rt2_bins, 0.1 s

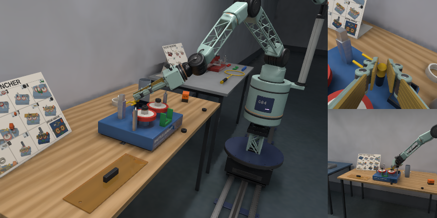R 1056 -558 145, 43 -73 -54, -86 -51 0, 22. Base. Camera 2154 94 570, -85 -39 -36, -45 89 9

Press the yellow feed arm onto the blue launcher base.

0 128 128 127 128 128 128 254 128 128 128
